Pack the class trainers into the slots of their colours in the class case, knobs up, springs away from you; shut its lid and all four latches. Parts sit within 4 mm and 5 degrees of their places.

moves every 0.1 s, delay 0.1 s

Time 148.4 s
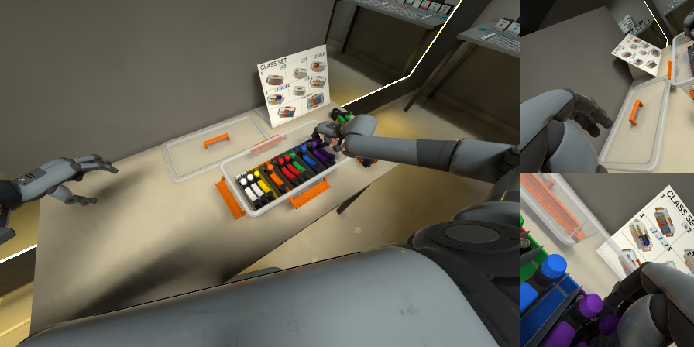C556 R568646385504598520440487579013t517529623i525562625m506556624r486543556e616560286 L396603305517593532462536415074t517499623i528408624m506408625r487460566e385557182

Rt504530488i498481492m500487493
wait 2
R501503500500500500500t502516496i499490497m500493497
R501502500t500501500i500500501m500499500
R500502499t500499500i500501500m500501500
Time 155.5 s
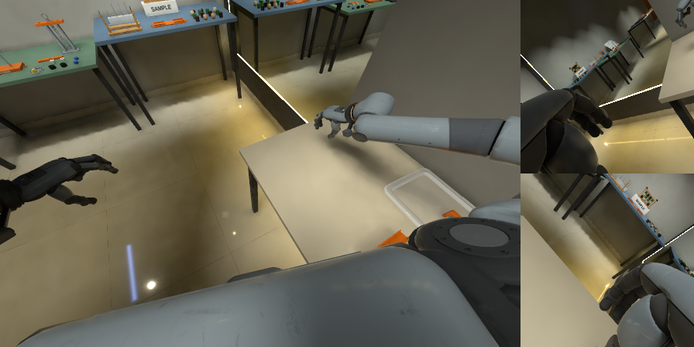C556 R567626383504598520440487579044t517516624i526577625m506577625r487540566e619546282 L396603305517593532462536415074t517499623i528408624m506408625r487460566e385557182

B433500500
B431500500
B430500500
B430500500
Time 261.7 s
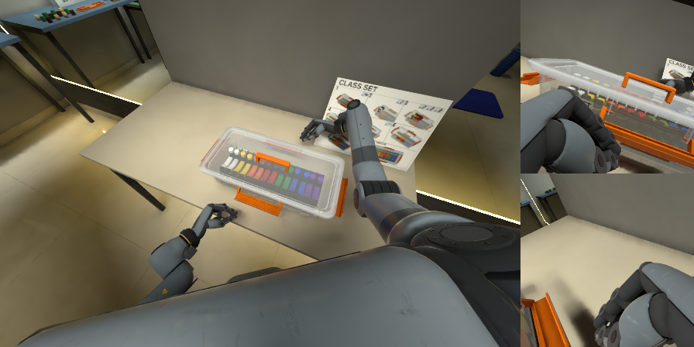C556 R551646389428562469471514595000t516540623i524552625m506550624r487541559e574603295 L478647302584548524515523404000t517458623i524449624m506451623r487460564e406604190

R500500500 L500500500t500499499i500502499r500500497
R500502500 L500502501t500498499
R498509497r500500501 L501508504r500499499
R495517494 L502515508m500500499
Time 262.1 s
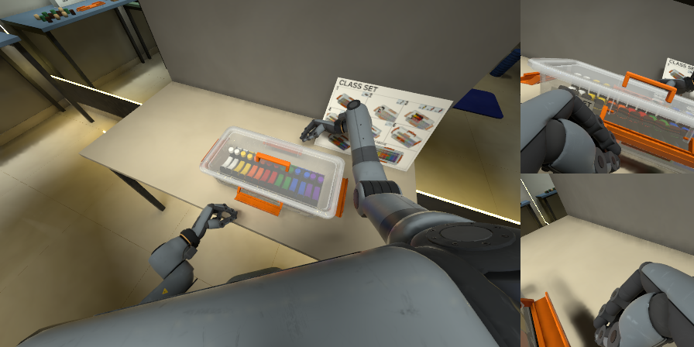C556 R551646389428562469471514595000t516540623i524552625m506550624r487542560e574603295 L478648302584549524515523404000t516460623i524448625m506451624r487460561e406605191

R493523489 L503521513
R492523485m500499500 L505521517
R492517483i500498499 L506514518
R493506484 L506504516
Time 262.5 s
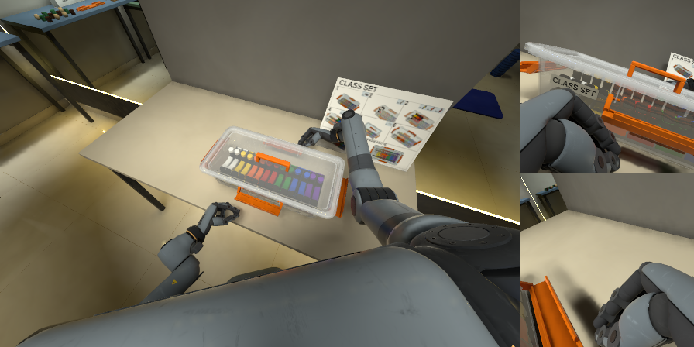C556 R548656383428562469471514595000t516540623i524552625m506549624r487542561e572609289 L480656308584548524515523404000t516460623i524448625m506450624r487459561e409610199

R496491491 L503490507t501497499
R499478498 L499477500
R498468498 L498471498
R495466496t502500500m500499499 L501468498
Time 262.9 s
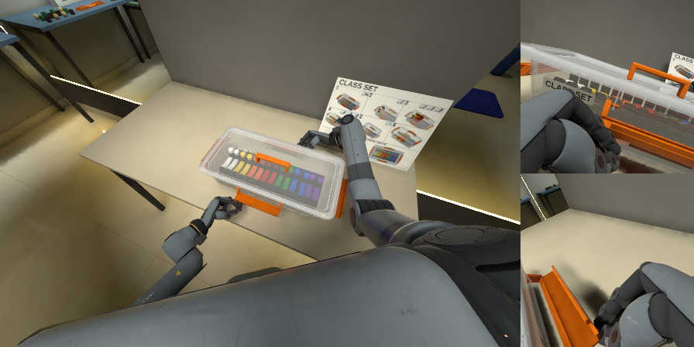C556 R547651380428562469471514595000t515542622i524552625m506550625r487542561e573611285 L481651311584549524515522404000t517460623i524450624m506451623r487459561e406609198

R488470497501500499500 L506466500501500500500
R484476502501500498500 L513471501500500502500m500499501
R479486504501500497500 L520481498499500503500t500497499e503503501
R476492504502500496500 L524489495499500504500e508506501
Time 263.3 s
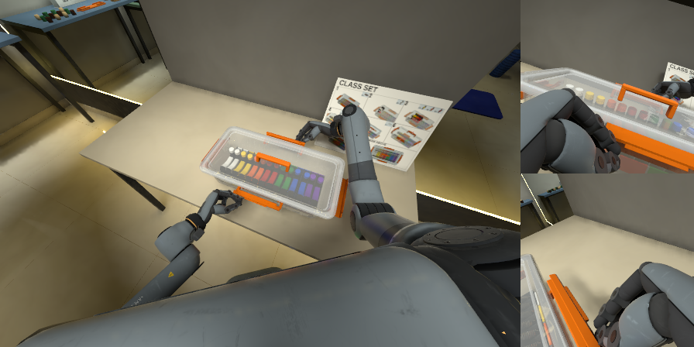C556 R542639380429564470472513595000t517540623i524552625m506550624r487542561e571612284 L484638311583550524515522404000t517460623i524448624m506451624r487459561e406608198

R481496498 L520494497e510508503
R489497494t501505498i500496499m500498499r500500498 L514496501500501501500e508507505
R494500493t501501500i500498500m500499500 L508499504t501496500e504505506
R496500494t503515494i499490496m500492496r500500499 L504500505e501503506
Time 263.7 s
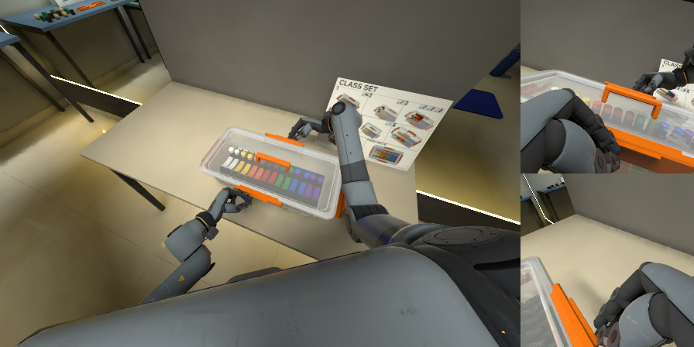C556 R535637380432567471472513595000t516542622i524552625m506550624r487542560e570613282 L492635310581553524514522403000t517460623i524448624m506451624r487459561e410611200

Rt505527485i499482491m500486491 Li500502499
Rt507532480i498479489m500483488r500501499
Rt506527484i499482491m500485491r500501497 L499499499500500500500t500498499r500500501
Rt504519490i499487494m500489494 Lt500498499
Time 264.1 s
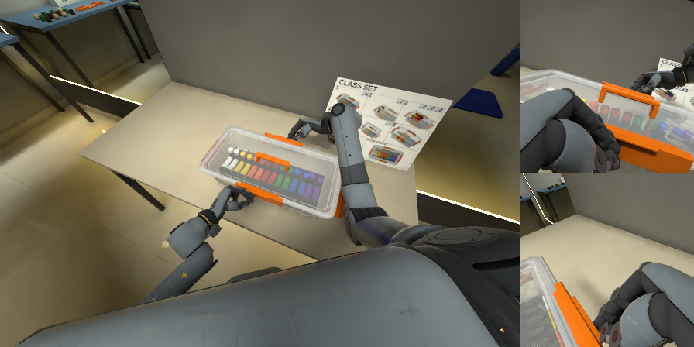C556 R535637379432567471472513595000t515547620i524551624m506549623r487542559e569614282 L493635311581553523513522403000t517459624i524448625m506450624r487459561e410611201

R498501498t503511494i499491496m500493497r500501498 Lt500497499
R498501498500500499500t502504497i500495498m500497498r500501498
Rt501496500i500499500m500501500r500501498 L499500499
Rt501493501i500500501m500502501r500500499 L498500499
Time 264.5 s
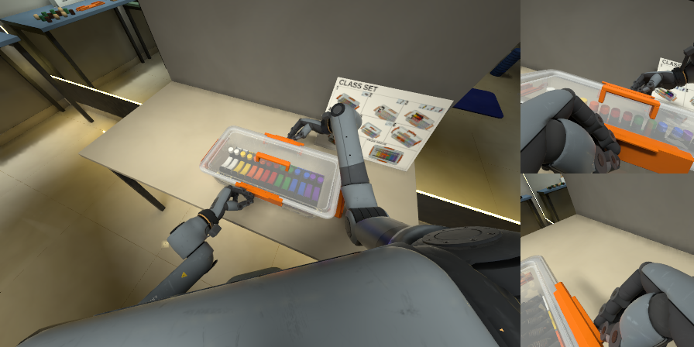C556 R534637379432567471472513595000t516545620i524553625m506550624r486543556e569614282 L493635311581554523513522403000t517459624i524448624m506450624r487459562e410611200

Rr500499502 Lr500500499
Rr500498504
Rr500499504
Rr500499503
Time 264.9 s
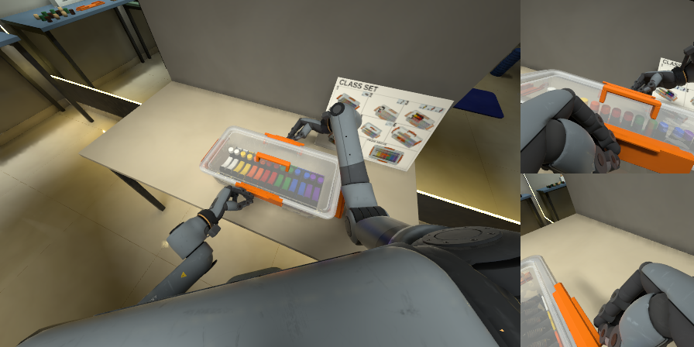C556 R534637379432567471472513595000t516544619i524554626m506552625r487542558e569614282 L492636311581554523513522403000t516459624i524448624m506450624r487459561e410611200

R498501496r500500502
R499500498 L498498496
R501499502r500500501 L496496492
R504492509t502510496i499491496m500492496 L494488487
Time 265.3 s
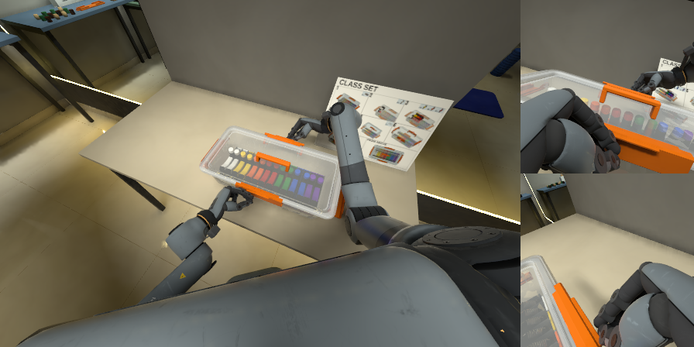C556 R535637380432567470472513595000t516542620i524553626m506552625r487542560e569613283 L492635310581554523513522403000t517459624i524448624m506450624r487459561e409610199

R508482516t505525487i499484492m500486491 L492477483
R514475514500501501500t505527485i499484492m500485491r500501497 L489473493499500500500
R520473505501501503500t504518490i499489494m500491494 L486476512498501500500
R528478490501502504500t502509495i499493497m500495498 L483484533498502499500
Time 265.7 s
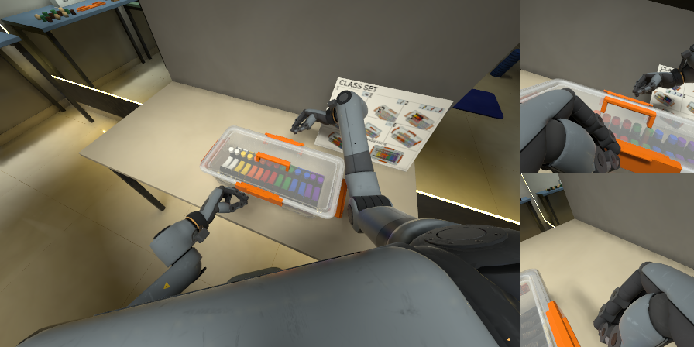C556 R540627385430566472472512595000t516546619i524551624m506549623r487542558e572609288 L487625308581554523513521403000t516459624i524448624m506450624r487459561e401605200

R537487475501503506500t501502498i500497499m500499500r500501498 L481493549498502498500
R542495465501504507500t500494501i500501501m500502502r500501498 L480499556497502498500
R544497461501504508500t500493502i500502502m500503502 L479499558497502499500
R543498459501504508500i500501501r500499501e508512465 L477499557497501499500
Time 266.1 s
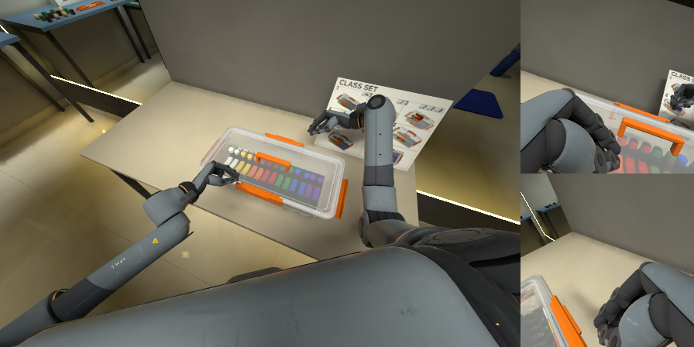C556 R558623371423560478478507597000t517541619i524554626m506551625r486543556e579614275 L478623331583552517510516402000t516459624i524448624m506450624r487459561e390598225

R541499457501504507500i500499500r500498503e506511464 L474500555497501499500
R540501455501505506500t501514495i499490496m500493496r500498504e505510463 L468500551497502499500
R539502455501505505500t504529486i499483491m500485490r500499502 L461500547496502498500
R536507456501505505500t505532482i499482490m500484489r500501499 L456502543496502498500e493439549
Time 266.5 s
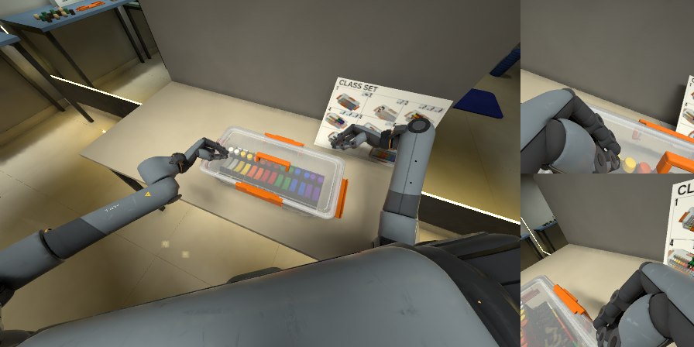C556 R575622353416553486485503599000t516544619i524550624m506548623r487541560e581619259 L465623353586550511507511401000t516459624i524448624m506450624r487459561e383578249

R533515458501505504500t500490503i500504501m500504502r500499507 L454505540497502499500e504451545
R529526461501505503500t500489503i500504502m500505503 L456514529496502499500e510471535
R526535463501505503500t499490503 L459526517496502499500
R522538466501505502500t499494502m500502501 L463538505496503499500
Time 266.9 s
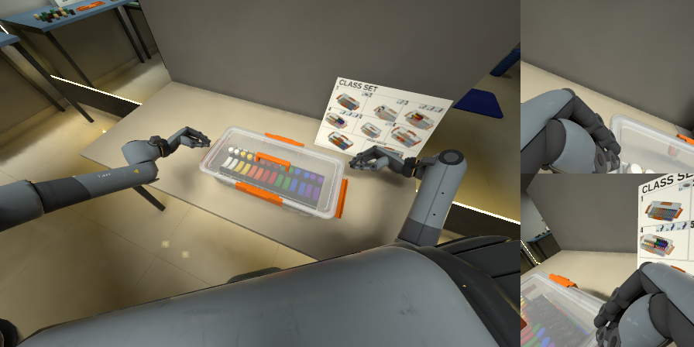C556 R588633335413549494494501600001t516537621i524555626m506553626r487540566e579621244 L446629366587549506504505400000t516459624i524448624m506450624r487459561e386565264

R520537469500504502500i500499500e501498474 L465544499497503499500
R516530476500503501500t501499501i500498499m500499499e507495478 L472538497497501499500
R511520484500502501500e504497486 L482526497498501499500
R506510492t501501501 L490514499
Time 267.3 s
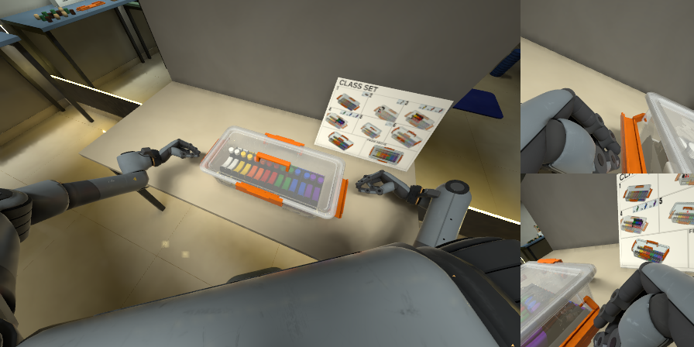C556 R595645325412547499499500600001t516534622i524552625m506552625r487540567e580620235 L434645365588547500500501400000t516459624i524448624m506450624r487459561e393573270

R502504497t501505498i500495498m500496498 L496506500
Rt503520492i499488495m500489494r500500497 L499501500
Rt505532484i499481491m500483490
Rt504527486i499484492r500500497
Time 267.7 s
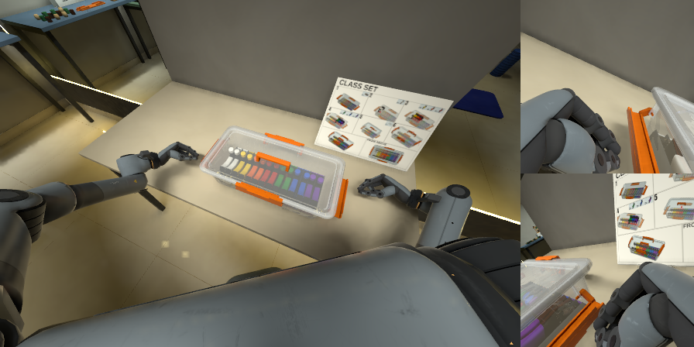C556 R596646324412547499499500600000t517541620i524549624m506546622r487540564e580620235 L432646365588547500500500400000t516459624i524448624m506450624r487459561e394574270

Rt503518491i499488494m500493495r500500497
Rt502511495i499492496m500497498r500500497
Rt501503498i500497498m500501500r500500497 L501500501
Rt500496501i500501500m500504502r500500497
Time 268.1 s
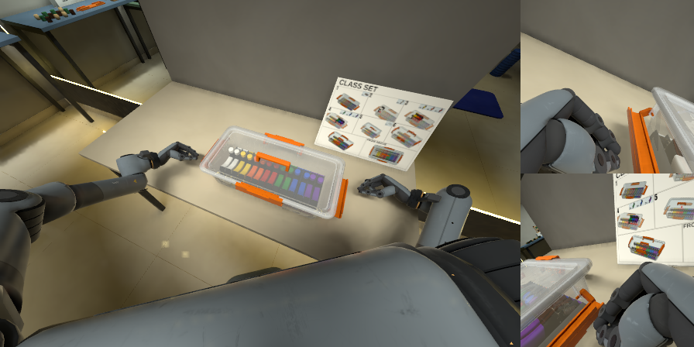C556 R596646324412547499499500600000t517541620i524550624m506546622r487540561e580620235 L433646366588547500500501400000t516459624i524448624m506450624r487459561e394574270

Rt499493501i500502501m500504502
Rr500501498
Rt500497501r500501500
R499502500t502514495i499491496m500493496r500501501 L501502500
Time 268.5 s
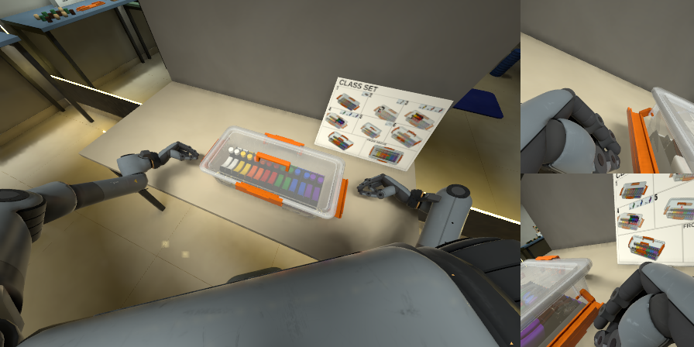C556 R596646324412547499499500600000t516535621i524552625m506550624r487541558e580620235 L433646366588547500500501400000t516459624i524448624m506450624r487459561e394574270

R495509501t504529487i499484492m500486491 L505508501
R490516502t505532483i499482491m500485490r500501499 L510515501
R485522504t504522490i499487494m500491495r500501497e498499495 L516519499
R482524506t502513494i499491496m500495497e500498493 L519518496
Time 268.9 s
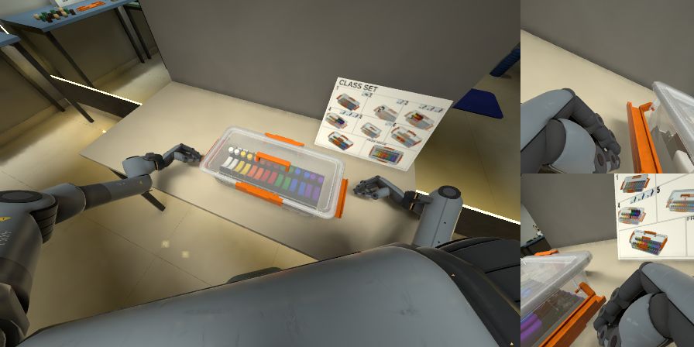C556 R592653325412547499499500600000t516543619i524550624m506546622r487542558e579620234 L437652366588547500500500400000t516459624i524448624m506450624r487459561e397578271

R481516506t501505498i500495498m500498500r500501498e501499493 L518509495
R483504506t500498500i500499500m500502501r500501498e502499492 L513499495
R491489503t499492502i500502501m500504502r500501498e503497492 L505485498
R499477499i500502501m500504502r500500501 L499474500
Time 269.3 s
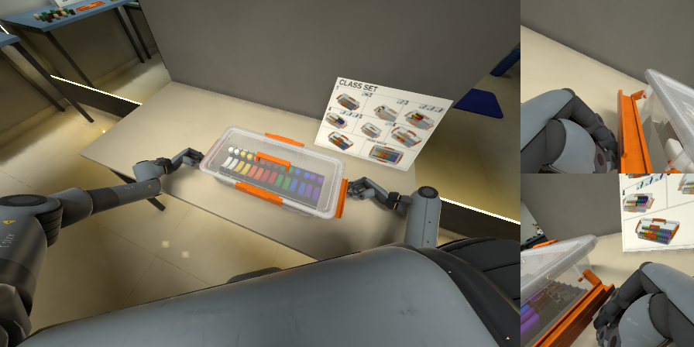C556 R585655327412547499499501600000t516539620i524550624m506548623r486543555e580619231 L442652364588547501501500400000t517459624i524447625m506450624r487459561e395578269

R499468498r500499503 L502467500
R496467497501500499500t501506498i500498499m500497498r500498505 L504468501500500501500
R492471492500500497500t503522491i499488494m500489493 L508473508500500503500
R489478489500500496500t506533483i499482490m500483489r500500501 L512480513500500504500
